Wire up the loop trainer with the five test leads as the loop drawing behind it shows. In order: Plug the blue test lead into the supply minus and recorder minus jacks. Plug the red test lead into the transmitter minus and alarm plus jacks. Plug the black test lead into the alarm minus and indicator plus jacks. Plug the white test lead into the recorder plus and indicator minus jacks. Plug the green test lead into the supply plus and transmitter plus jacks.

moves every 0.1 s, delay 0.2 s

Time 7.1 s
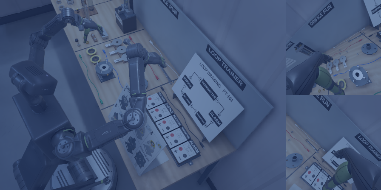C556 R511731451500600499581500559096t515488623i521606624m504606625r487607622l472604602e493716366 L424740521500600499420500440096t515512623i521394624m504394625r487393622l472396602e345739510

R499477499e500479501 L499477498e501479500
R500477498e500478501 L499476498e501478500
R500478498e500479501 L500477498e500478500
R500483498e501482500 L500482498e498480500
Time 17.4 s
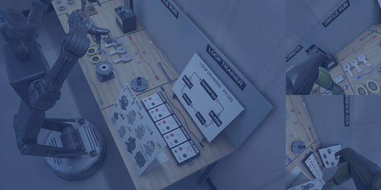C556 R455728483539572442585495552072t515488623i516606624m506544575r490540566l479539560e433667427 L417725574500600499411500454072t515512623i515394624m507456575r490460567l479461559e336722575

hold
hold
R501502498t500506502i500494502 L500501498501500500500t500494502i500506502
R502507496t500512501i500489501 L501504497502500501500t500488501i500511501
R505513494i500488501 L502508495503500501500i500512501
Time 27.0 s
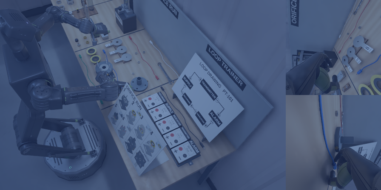C556 R475823468543568440584494553017t514525606i517568608m507543574r490540566l479539559e457747424 L428772562477585547411500455017t517475607i517431608m506456575r490460566l479461560e355738572

Rt503503500i501495500
Rt503498500i501494499
Rt502498500
Ri501494500
Rt502498501
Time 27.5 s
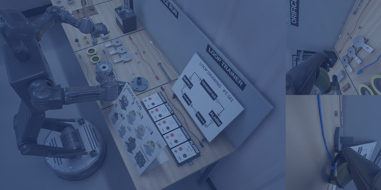C556 R476823468543568440584494553012t515527606i517565608m507543574r490540566l479539559e457747424 L428772562477585547411500455017t517475607i517431608m506456575r490460566l479461560e355738572

Ri501495500
Ri501494500
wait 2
Ri501494499
hold
Ri501494499
hold
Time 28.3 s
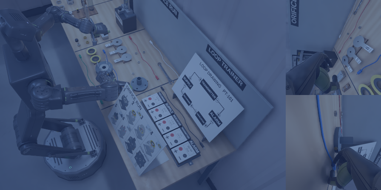C556 R476823468543568440584493553012t516525606i518560608m507543574r490540566l479539559e457747424 L428772562477585547411500455017t517475607i517431608m506456575r490460566l479461560e355738572

Ri501494500
Rt501500500i500498499
Rt502508498i502492496m500500498r500500498l500500499
Rt502515495i503486491m500500497r500500497l500500497
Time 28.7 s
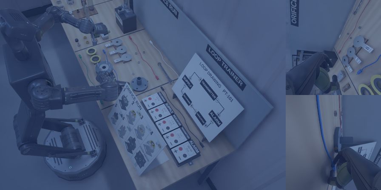C556 R476823468543568440584493553011t516525606i518558608m507543574r490540566l479539559e457747424 L428772562477585547411500455017t517475607i517431608m506456575r490460566l479461560e355738572

Rt503518493i504483489m500500497
Ri503484491m500500497r500500497l501500497
Rt503516492i503482490m500500497r500500497
Ri504482489m500500497l501501498
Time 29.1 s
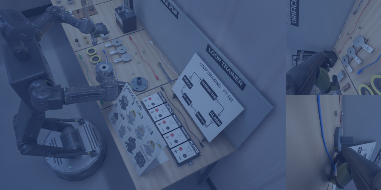C556 R476823468543568440584493553005t516531606i519557607m507543571r490540563l479539557e457747424 L427772562477585547411500455017t517475607i517431608m506456575r490460566l479461560e355738572

Rm500500497r500500497l500501498
hold
Rm500500497r500501497l500500498
hold
Rm500500497r500501498l500501498
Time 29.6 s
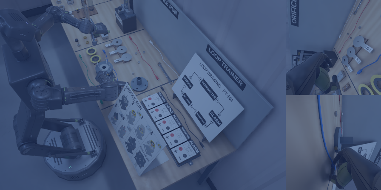C556 R475823468543568440584494553004t516532607i518557608m507543567r490540559l479540554e457747424 L427772562477585547411500455017t517475607i517431608m506456575r490460566l479461560e355738572

hold
Rm500501498r499501498
hold
hold
Rm500501500r500502499l500501499
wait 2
R500502498
R500498498
R500495499
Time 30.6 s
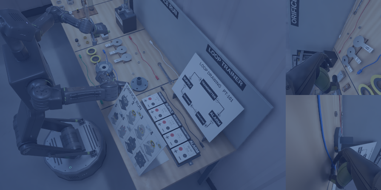C556 R475823468543568440584494553005t516532607i518557608m507545563r490543556l478542550e457747424 L427772562477585547411500455017t517475607i517431608m506456575r490460566l479461560e356738572

R500493499i504481487
R499491499t500511492i503485490m500500499
R498489499t499506495i502490494
R499482499t498504496i501491495e503489501
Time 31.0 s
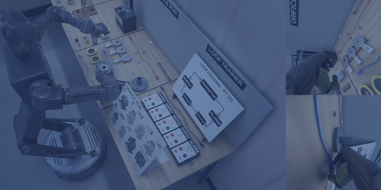C556 R476821468542568440584494554004t519532607i519556608m507545563r490543556l478542550e457746424 L428772562477585547411500455017t517475607i517431608m506456575r490460566l479461560e355738572

R500475499e505483498
R501466498501501500500e507478494
R501458497502501501500e508475490
R501453496502502502500e508472488
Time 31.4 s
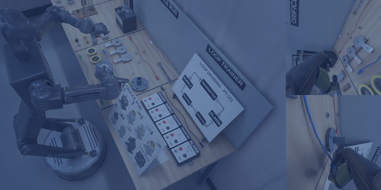C556 R475813468542568440584494553004t518532607i518556608m507545562r490543556l478542550e459741423 L428772562477585547411500455017t517475607i517431608m506456575r490460566l479461560e355738572

R501449496502502502500e507469487
R502447496503502503500t499506494i503489493m500500501e506467485
R502446495503502503500t499504495i502491494e503456487
R502447495503502503500e498446492
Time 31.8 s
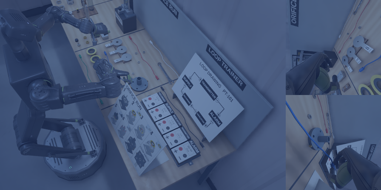C556 R476792467539571442586495551004t518532607i518556608m507545562r490543556l478542550e462729418 L428772562477585547411500455017t517475607i517431608m506456575r490460566l479461560e355738572

R502446496503502503500t498505495i502490494e494443491
R502447494503503503500t498504496e493454487
R504448492504503503500e494467481 L500499498
R506449490505503504500e495475476 L502499494501500500500
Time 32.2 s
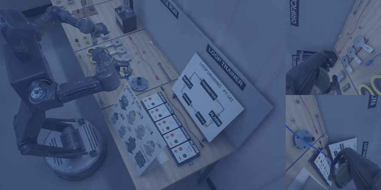C556 R477769466534575444587496548004t518532607i518556608m507545563r490543556l478542550e462708413 L428772562477585547411500455017t517475607i517431608m506456575r490460566l479461560e355738572

R509451486505503505500 L505499489
R512459480504503504500 L510500482501500501500
R515470475503503503500 L516501475501500501500
R518482469502502502500 L520501469502500501500
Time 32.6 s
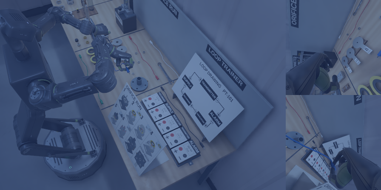C556 R480748461527581448590499544004t517532607i518556608m507545563r490543556l478542550e459695402 L429772559477585547411501455017t517475607i517431608m506456575r490460566l479461560e358738571

R520491466 L522501465
R520499469e497504469 L522502463502500501500e540502478
R519503475e497504477 L522502463502500501500e539495477
R515505486 L521502464502500501500e537486477
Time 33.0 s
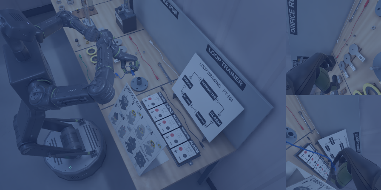C556 R489742449524583449591500542004t517532607i518556608m507545563r490543556l478542550e458694387 L439773546475584549411500455017t517475607i517431608m506456575r490460566l479461560e372741565

R512506496 L521504465502501501500e536484474
R507506502 L520507467502500500500e532484474
R503504504 L517512469e529485473
L514517472502500499500e524487475
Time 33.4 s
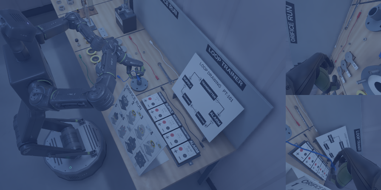C556 R495745444523583449591500542004t517532607i519556608m507545563r490543556l478542550e458696381 L449775531474581552411500455017t517475607i517431608m506456575r490460566l479461560e389736554

L511522474502500499500e522495473
L510524475502500498500e519504473
L510525476e516513473
L509524479501499499500e513514475
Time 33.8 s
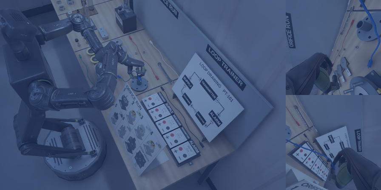C556 R496746444524583449591500542004t517532607i519556608m507545563r490543556l478542550e458696382 L455784519474580554411502454017t517475607i517431608m506456575r490460566l479461560e400731543

L507520482501499499500e510513478
L504514487501500499500
L502508493
L500503497500500499500
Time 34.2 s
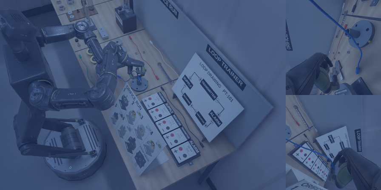C556 R496746444524583449591500542004t517532607i519556608m507545563r490543556l478542550e458697382 L460794510474579556412504453017t517475607i517431608m506456575r490460566l479461560e406737532

hold
hold
hold
hold
L499499501
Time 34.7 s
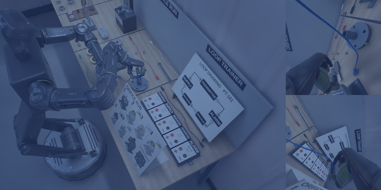C556 R496746444524583449591500542004t517532607i519556608m507545563r490543556l478542550e458697382 L460795509475579556412505453017t517475607i517431608m506456575r490460566l479461560e407738529

R498499502t498503496 L499499502
L498499502
R498498502
hold
hold
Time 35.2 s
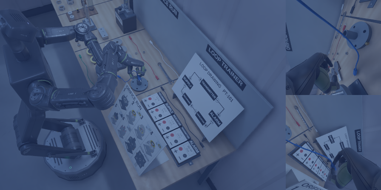C556 R496746445524583449591500542004t516532606i519556608m507545563r490543556l478542550e458697382 L460795509475579556412505453017t517475607i517431608m506456575r490460566l479461560e407738530

hold
R502501500
R507503500499500499500
R514508500498500499500
R520512500497499498500
